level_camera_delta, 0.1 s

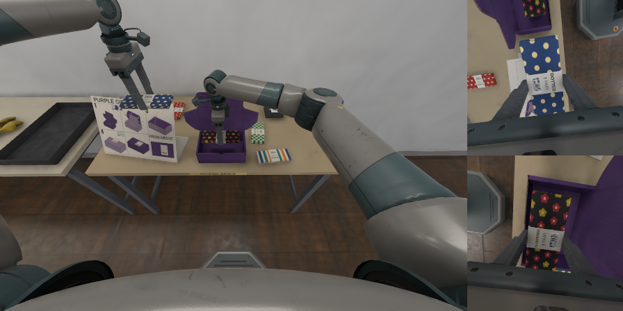R -61 536 535, 0 100 0, -1 0 100, 74. L -328 337 526, 0 100 0, 0 0 -100, 74. Base. Head 0 52. Camera 685, 0 79 61, 100 0 0

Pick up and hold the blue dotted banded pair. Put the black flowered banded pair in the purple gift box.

R500515499500499500499 L500499500500500500499 B500500500
